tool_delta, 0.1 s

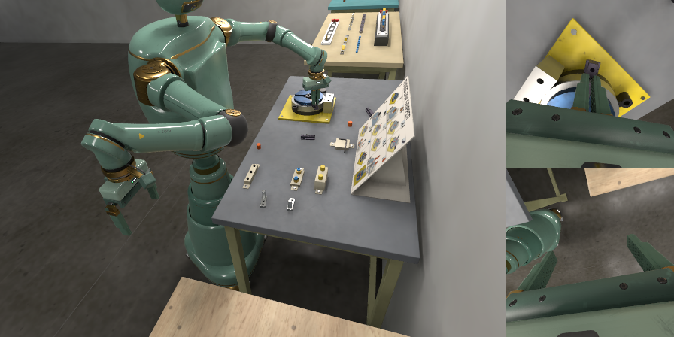R -326 531 521, 0 100 0, -31 0 -95, 110. L 226 714 1341, 0 100 0, -98 0 -19, 5. Base. Camera 805, -6 63 77, 100 10 0

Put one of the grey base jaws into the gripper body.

R500500500 L494500499500500500495 B500500500
